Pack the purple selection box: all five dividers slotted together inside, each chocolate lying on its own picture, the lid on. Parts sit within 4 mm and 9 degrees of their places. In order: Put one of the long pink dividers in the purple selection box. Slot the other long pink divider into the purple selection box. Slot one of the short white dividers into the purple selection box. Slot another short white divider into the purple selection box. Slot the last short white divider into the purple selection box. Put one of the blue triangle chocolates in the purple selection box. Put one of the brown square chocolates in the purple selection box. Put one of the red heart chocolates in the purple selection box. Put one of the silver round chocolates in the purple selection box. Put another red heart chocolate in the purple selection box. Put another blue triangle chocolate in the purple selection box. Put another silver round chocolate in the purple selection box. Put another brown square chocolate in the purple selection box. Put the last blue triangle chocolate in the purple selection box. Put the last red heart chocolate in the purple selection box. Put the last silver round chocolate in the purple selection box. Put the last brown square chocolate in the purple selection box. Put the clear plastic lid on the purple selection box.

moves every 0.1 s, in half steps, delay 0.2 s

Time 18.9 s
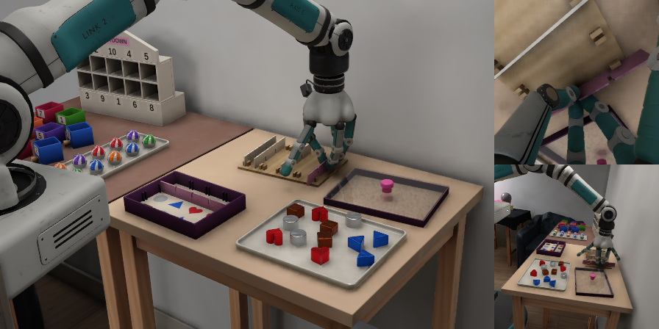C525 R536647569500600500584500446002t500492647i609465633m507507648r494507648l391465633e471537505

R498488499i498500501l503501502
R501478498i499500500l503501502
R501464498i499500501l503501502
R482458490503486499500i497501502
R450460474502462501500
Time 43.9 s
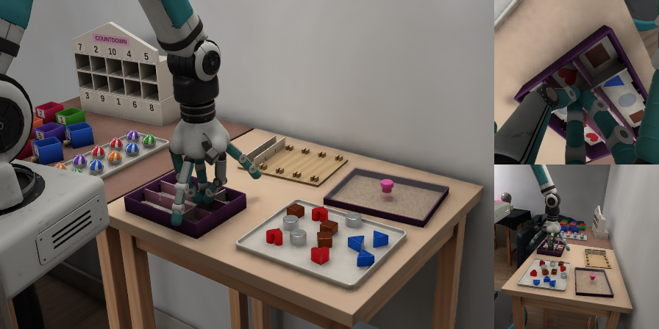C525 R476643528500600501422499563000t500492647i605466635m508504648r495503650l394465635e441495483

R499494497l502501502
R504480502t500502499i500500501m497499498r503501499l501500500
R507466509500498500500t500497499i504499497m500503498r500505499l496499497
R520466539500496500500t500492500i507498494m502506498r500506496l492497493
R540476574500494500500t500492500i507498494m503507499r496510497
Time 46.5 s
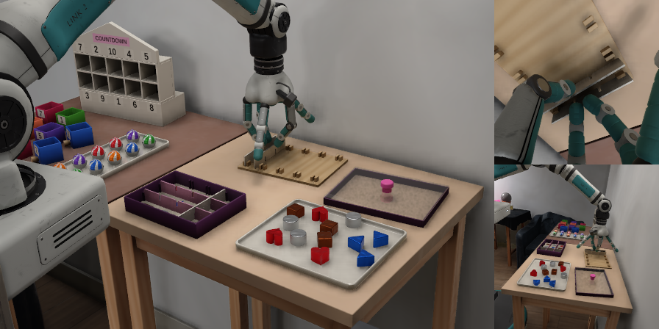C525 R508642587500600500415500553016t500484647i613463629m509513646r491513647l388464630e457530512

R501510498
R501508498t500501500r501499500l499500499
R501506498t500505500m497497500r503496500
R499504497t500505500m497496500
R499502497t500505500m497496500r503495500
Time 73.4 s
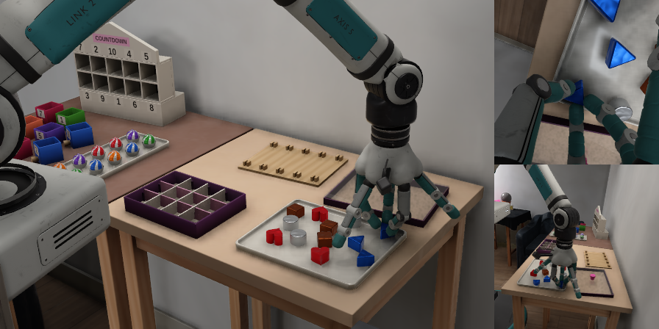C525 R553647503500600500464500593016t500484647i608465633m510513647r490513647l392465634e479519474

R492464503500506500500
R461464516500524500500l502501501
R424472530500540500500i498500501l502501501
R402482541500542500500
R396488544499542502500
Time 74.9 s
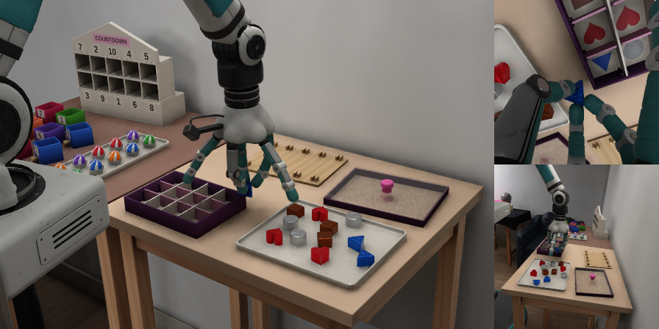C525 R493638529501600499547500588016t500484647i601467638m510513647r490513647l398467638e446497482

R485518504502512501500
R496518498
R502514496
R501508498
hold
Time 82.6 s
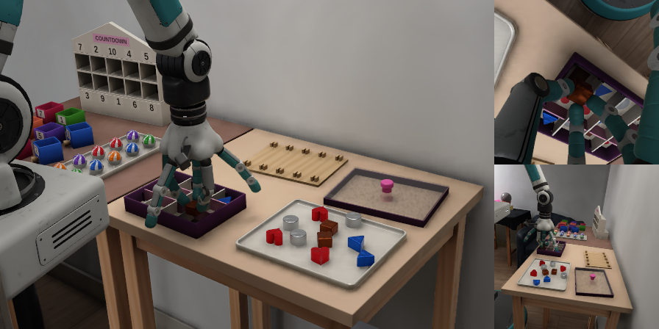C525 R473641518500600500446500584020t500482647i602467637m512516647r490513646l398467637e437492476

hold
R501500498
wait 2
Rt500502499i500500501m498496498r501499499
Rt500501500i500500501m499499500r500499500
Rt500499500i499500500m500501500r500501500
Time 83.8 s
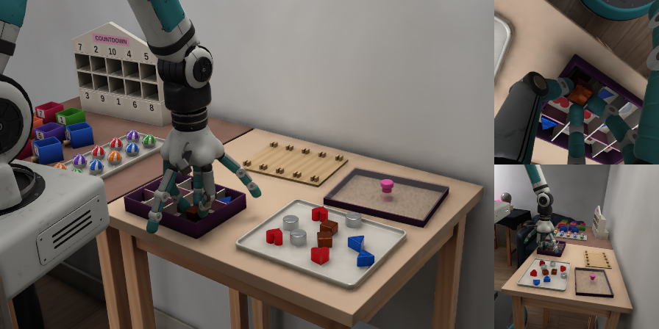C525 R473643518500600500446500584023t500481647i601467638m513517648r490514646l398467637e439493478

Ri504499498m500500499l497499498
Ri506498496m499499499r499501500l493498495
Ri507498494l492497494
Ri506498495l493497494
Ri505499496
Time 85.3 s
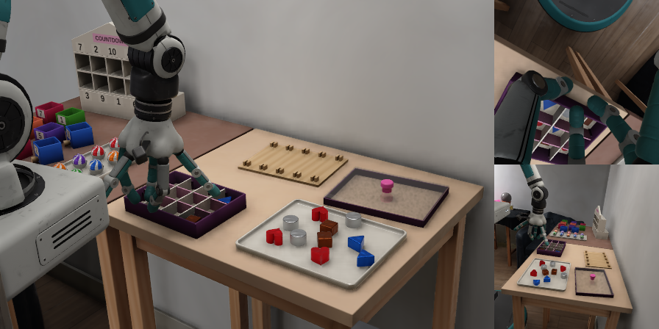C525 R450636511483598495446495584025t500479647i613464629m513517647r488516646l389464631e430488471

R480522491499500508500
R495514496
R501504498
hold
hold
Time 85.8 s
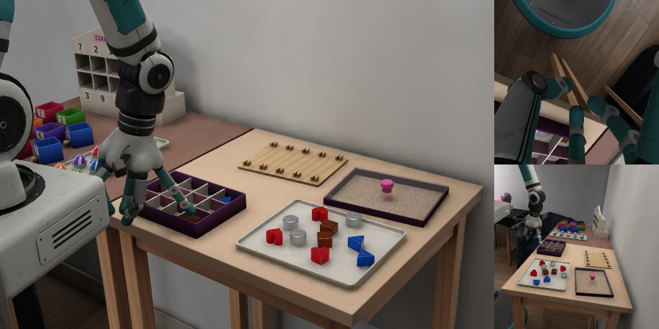C525 R442640509475597493447492584025t500479647i613464629m513517647r488516646l388464630e431489473

R501506498
R503512499
R503510499
R501506498
R499502502500504500500l499499499
R499500506500508500500
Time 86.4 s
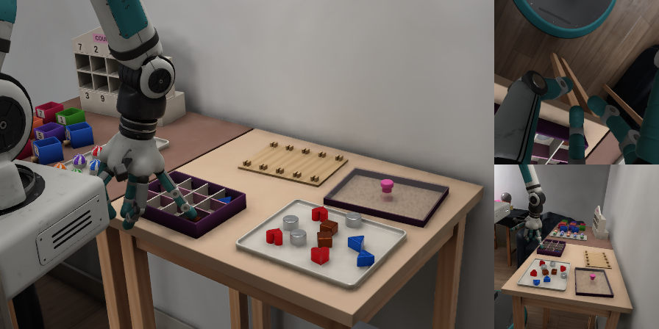C525 R442642509475597493447492584025t500479647i613464629m513517647r488516646l388464630e432490475

R500498511499512502500l499499498
R501498513499514502500l501500500
R501500513500514500500l501501501
R501500513500514500500l502501502
R502500512501512503500l502501501
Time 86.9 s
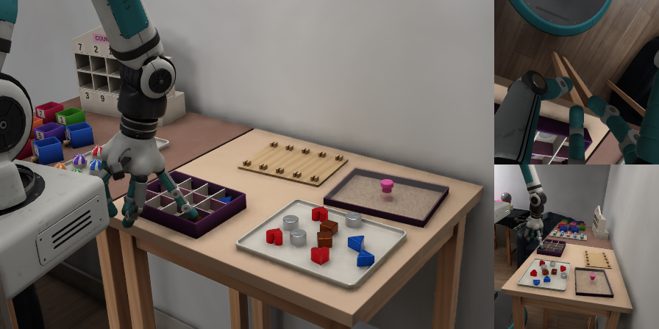C525 R442642511475597495454492588025t500479647i613464629m513517647r488516646l389463631e433490476

R501500507501508503500l501501500
Rl500501499
Rl497500497
R499496497l495499495
R500490500500500500500l494499494
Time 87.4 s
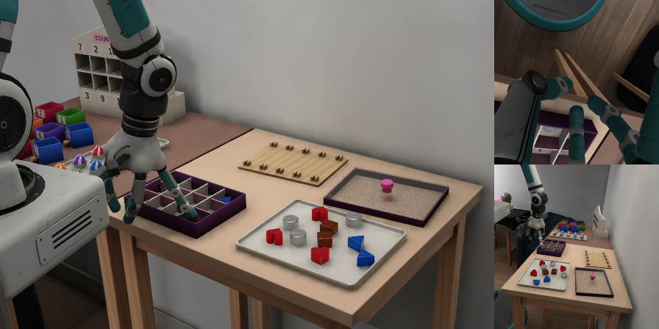C525 R443642514475597498463492592025t500479647i613464629m513517647r488516646l392464633e433490477

R503480503502500496500l494499494
R504474511500500489500l497499497
R511482531501498477500
R518494549503498467500l498499498
R516504548504500471500l498499498
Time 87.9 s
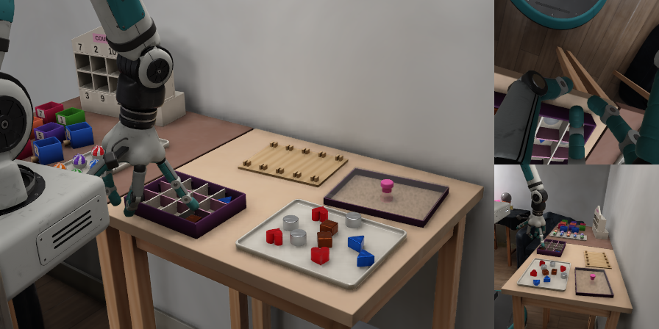C525 R443638516479598498462494592025t500479647i613464629m513517647r488516646l390465632e429489473

R512506533503500482500
R508504517l496499496
hold
R502498496500500500500
R500498496
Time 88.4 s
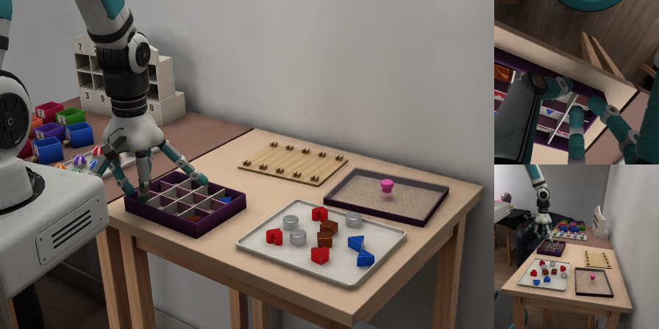C525 R447639526500600500461500592025t500479647i613464629m513517647r488516646l391465633e426489477

hold
hold
hold
R495494482499500506500
R487490464498500514500
R481492448497500527500
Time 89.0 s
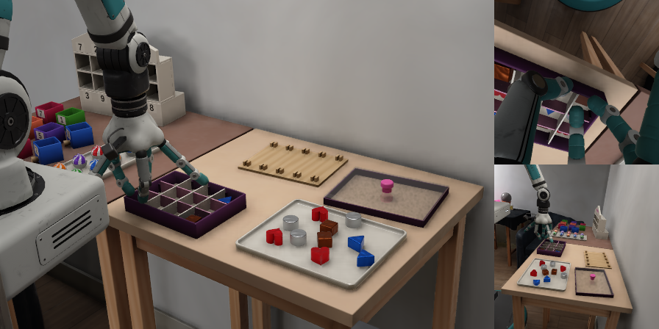C525 R447639526500600500461500592025t500479647i613464629m513517647r488516646l391465633e426489477

R479498443498500534500
R487508460499500528500
R495516482499500517500
R499512493
hold
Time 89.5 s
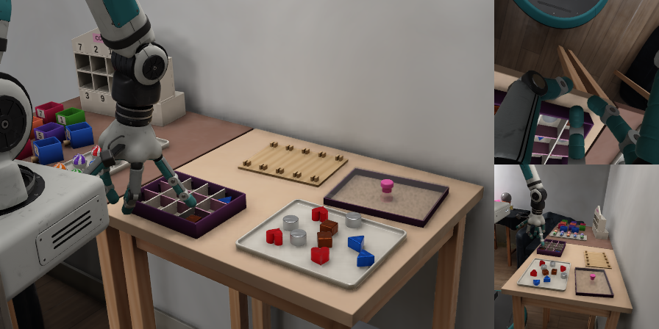C525 R442638515477597498462493592025t500479647i613464629m513517647r488516646l391465633e429489473

R499500497
hold
hold
hold
R504504500
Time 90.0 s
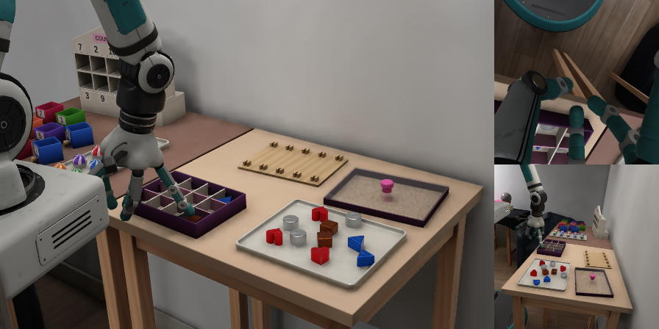C525 R442640514474597498462492592025t500479647i613464629m513517647r488516646l391465633e431490475

R507512499
R505510498
R503504499l498499498
R501502503499504502500l498499498
R501502507499508502500l497499497
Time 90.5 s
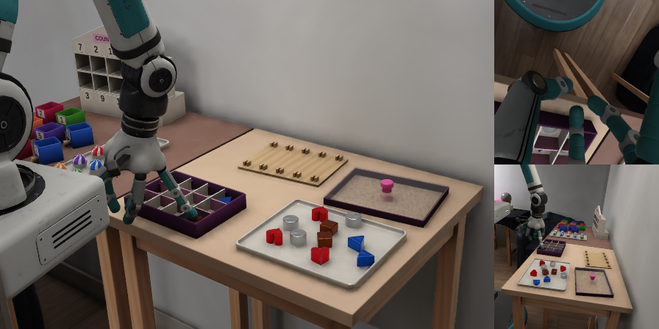C525 R443642514475597498462492592025t500479647i613464629m513517647r488516646l390465632e433490476

R502502510499510502500l497498497
R502500512499512502500
R502500510501512503500l497499496
R503500508501510503500l497499496
hold
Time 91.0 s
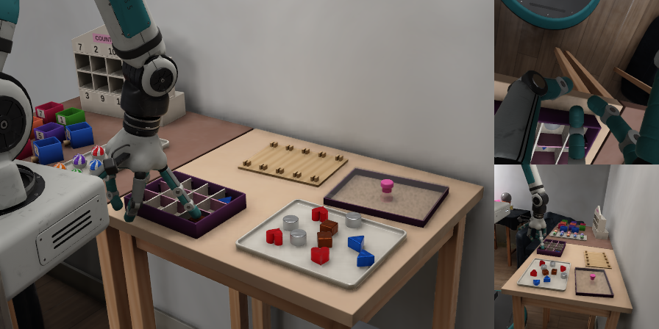C525 R443642517475597500470493595025t500479647i613464629m513517647r488516646l388463629e433491478

R500498500l496499496
R501494498
R501488498500500500500l496499495
R503480503500500496500l499500499
R504476511499500487500
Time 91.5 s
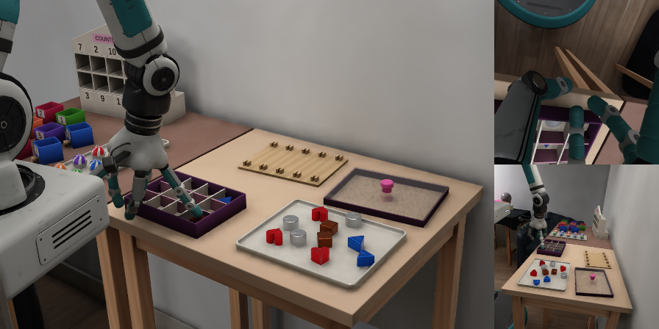C525 R443641518474597501473492596025t500479647i613464629m513517647r488516646l386463628e433491478

R513484530500500474500l501500501
R520496545499498467500l500500499
R520502545499498471500
R514506532501500483500l499500499
R507504514501500492500
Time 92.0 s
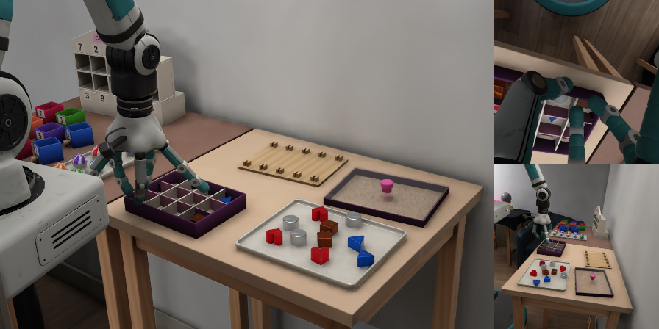C525 R447638526494600500471499596025t500479647i613464629m513517647r488516646l388464630e428489476

Rl498499498
R502498496l497499497
hold
R501498498
hold
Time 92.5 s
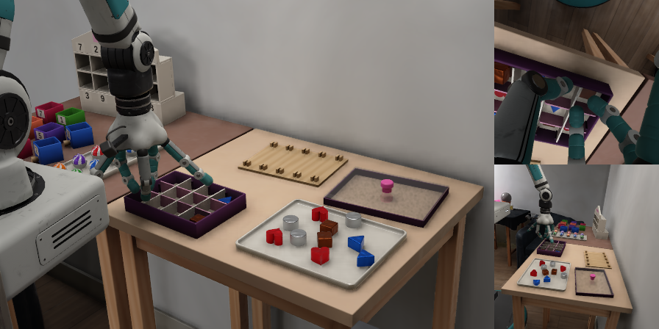C525 R449639529500600500471500596025t500479647i613464629m513517647r488516646l389464631e427490479

R498496490500500504500
R491492475500500511500
R488492458499500522500
R484494445501500533500
R486502452501500533500
R491512475502500520500
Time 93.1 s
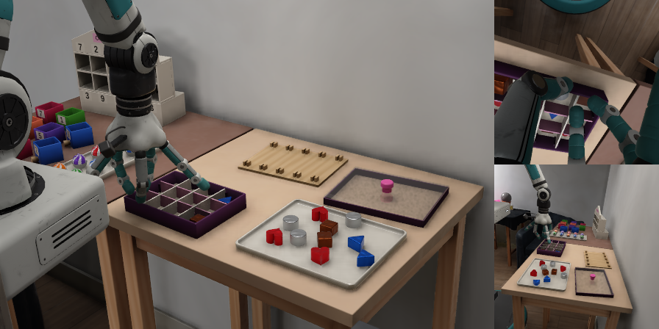C525 R446638524491600500471498596025t500479647i613464629m513517647r488516646l389464631e428489476

R498514490501500509500
hold
R501500498499500502500
hold
hold
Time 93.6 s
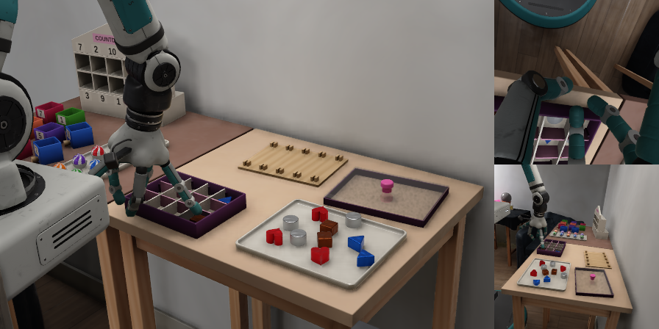C525 R444640518474597500472492596025t500479647i613464629m513517647r488516646l389464631e432490476

R501504498
R503510499
R503510499
R501506498
hold
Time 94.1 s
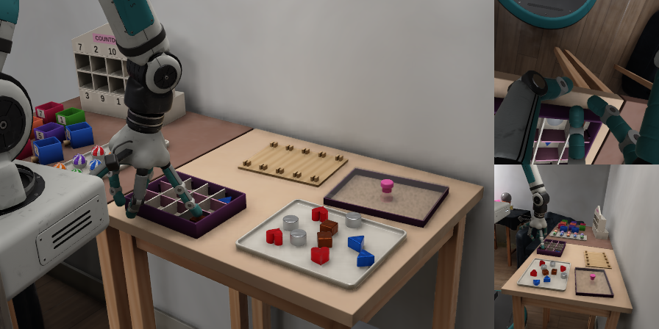C525 R444641518474597500472492596025t500479647i613464629m513517647r488516646l389464631e434491477

R497500497
R496500498
R494500498
R494500498l498499498
R494498498l500500499
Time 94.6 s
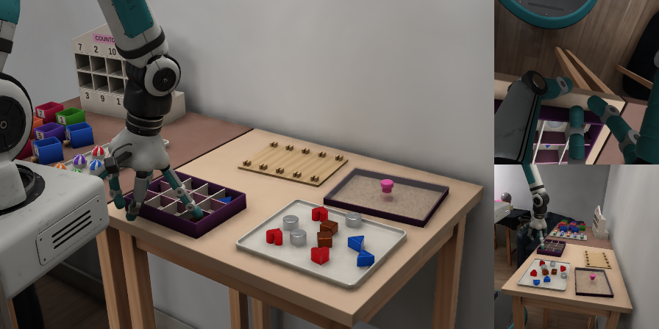C525 R444642518475597500472493596025t500479647i613464629m513517647r488516646l388464630e434491478

R496498498
Rl499500498
R501496498l499500498
R501488498l499500499
R503478503501500494500l501500501
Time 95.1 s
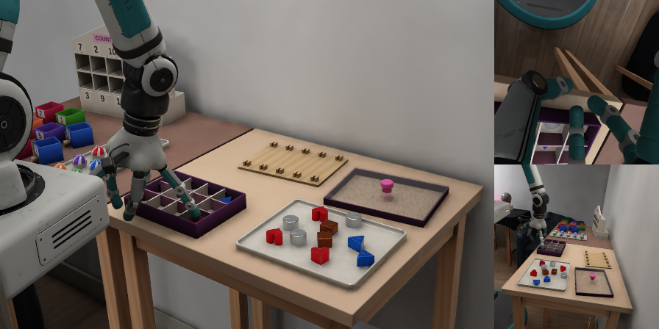C525 R443642518474597500473493596025t500479647i613464629m513517647r488516646l387463628e433491478

R506476511499500487500l501500502
R514484528500498474500l501500502
R523496547500498465500l499500500
R521502546501500472500
R514506532501500483500
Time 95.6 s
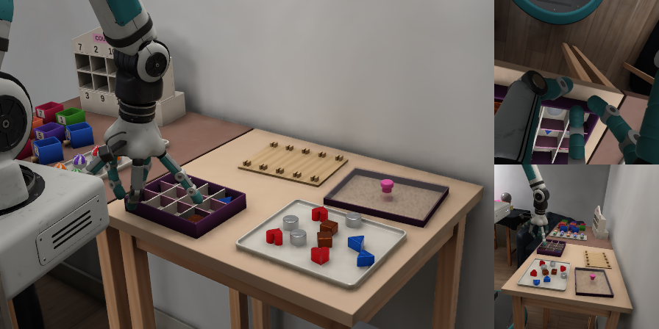C525 R445638521485599500471496596025t500479647i613464629m513517647r488516646l388464630e428489475

R509504515
hold
hold
hold
hold
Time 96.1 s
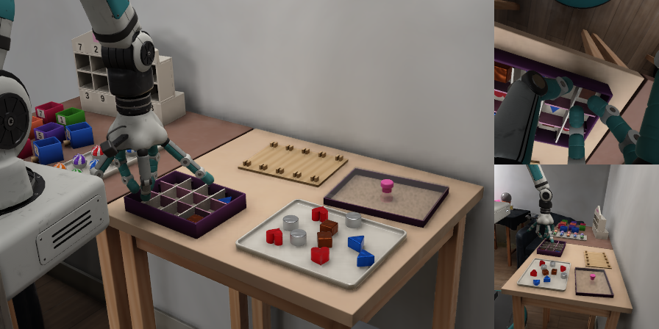C525 R448639529500600500471500596025t500479647i613464629m513517647r488516646l387464629e427490479

hold
R522496485500496500500t500497500m501502500r498503500
R545492471500492500500t500494500m503504500r496505500
R571490457500488500500
R591488446500484500500
R604488440501478498500
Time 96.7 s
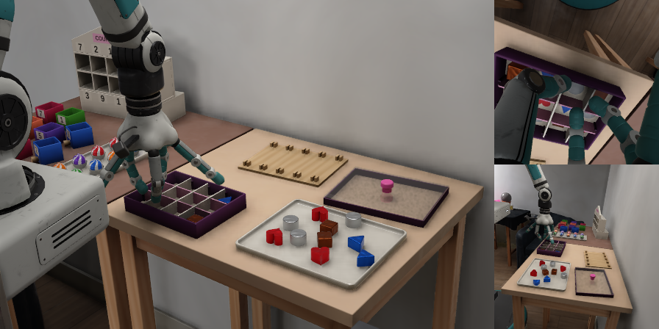C525 R455638525499600500467500594032t500475647i613464629m514519647r486519646l387464629e428490477

R608490437501476498500
R608494437498474499500
R609496438498472499500
R610498436499470497500
R608500436499470497500
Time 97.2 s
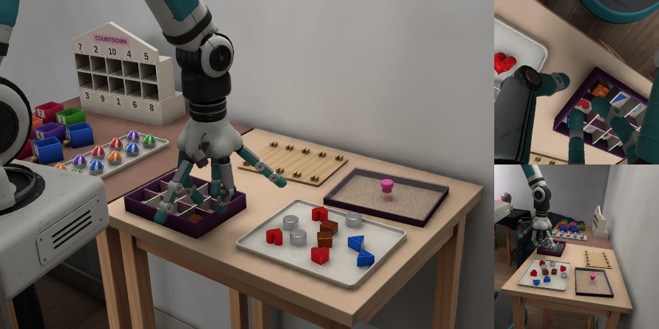C525 R481636510499600500449499586037t500474647i613464629m515521647r484521646l387464629e438490470

R608502437499468497500
R605504439499466497500
R595508445499466497500
R578512455498468499500
R549518471498476499500
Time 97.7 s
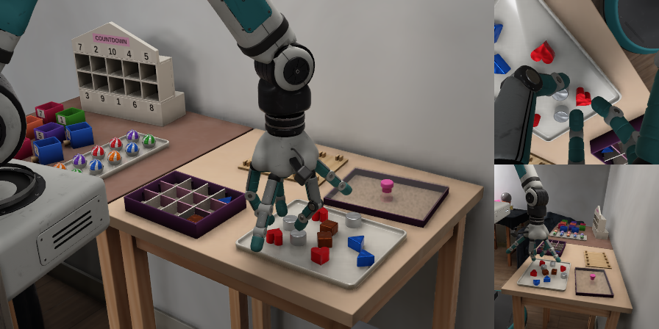C525 R513637492500600500424500565037t500474647i613464629m515521647r484521646l387464629e453494466

R526522485501484498500
R509514493501492498500
hold
hold
hold
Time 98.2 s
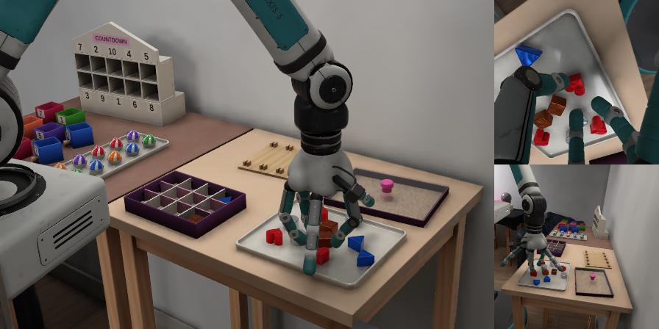C525 R523641486500600500414500551037t500474647i613464629m515521647r484521646l387464629e462500464

hold
hold
R497498501
hold
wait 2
R498512499500502500500
